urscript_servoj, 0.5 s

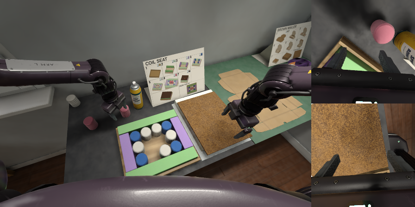R joints -31 128 6 122 -48 13 42, 384 -351 173, 0 0 -100, -99 -13 0, 110. L joints 105 40 -126 100 -58 9 27, 481 193 124, 0 -8 -100, 85 -52 4, 74. Torso joints 807. Base. Head 0 54. Camera 129 -1 688, 59 0 -81, 0 -100 0
servoj([-0.5351, 2.2300, 0.1077, 2.1225, -0.8459, 0.2252, 0.7284]) # right
rq_move(0) # right
servoj([1.8348, 0.6990, -2.2044, 1.7520, -1.0154, 0.1605, 0.4746]) # left
rq_move(83) # left
set_torso([0.807])
set_base([0.000, 0.000, 0.0000])
set_head([-0.0014, 0.9363])

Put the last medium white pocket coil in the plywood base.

servoj([-0.5315, 2.2304, 0.1073, 2.1239, -0.8478, 0.2269, 0.7288]) # right
servoj([1.8162, 0.8206, -2.1999, 1.5977, -1.1039, 0.0301, 0.1629]) # left
set_torso([0.806])
set_base([0.000, 0.000, 0.0001])
